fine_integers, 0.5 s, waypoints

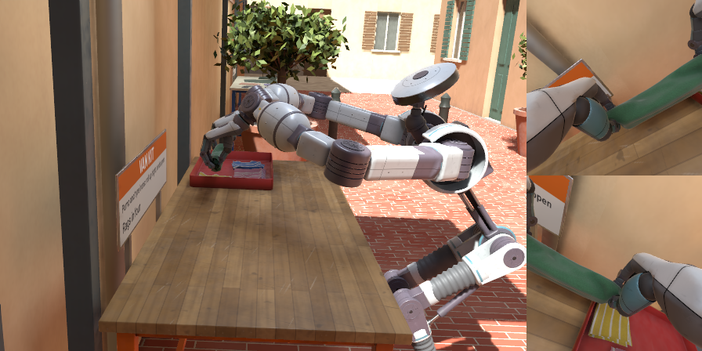R 904 -127 1007, 10 -1 -99, 99 -6 11, 0, tips 22 50 152, 29 71 154, 6 69 153. L 910 111 1008, 10 1 -99, -99 1 -10, 0, tips 22 -51 151, 30 -71 154, 6 -67 153. Base. Camera 771 1950 1459, -2 -97 -26, -100 1 4
90428,-12730,100749,22345,20959,1119,0,2199,5025,15154,2946,7121,15367,605,6932,15293,91003,11132,100818,-21497,21794,-1072,0,2212,-5054,15144,3008,-7112,15428,552,-6668,15267,0,0,0

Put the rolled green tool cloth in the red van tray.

90355,-12739,100846,22341,20964,1141,0,2474,7191,14248,2890,5688,14798,642,6342,15006,90916,11064,100938,-21486,21792,-1084,0,2390,-7094,14262,2932,-5473,14787,603,-6154,15019,229,-2153,9
